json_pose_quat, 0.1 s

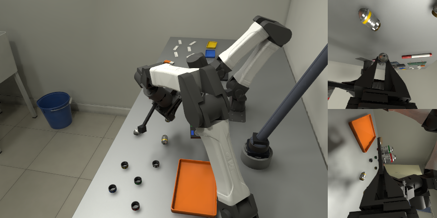R 222 -69 135, 25 94 -22, -4 24 97, 7. L 323 -86 77, -33 -55 -77, 77 -63 11, 23. Camera 153 681 687, 19 -79 -59, -98 -22 -3
{"right": {"position": [0.222, -0.069, 0.135], "rotation": [0.111, 0.060, 0.780, 0.613], "gripper": 0.007}, "left": {"position": [0.323, -0.086, 0.077], "rotation": [0.192, 0.857, 0.387, -0.282], "gripper": 0.023}}

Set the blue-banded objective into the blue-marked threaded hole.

{"right": {"gripper": 0.000}, "left": {"position": [0.317, -0.061, 0.101], "rotation": [0.217, 0.817, 0.437, -0.308], "gripper": 0.018}}
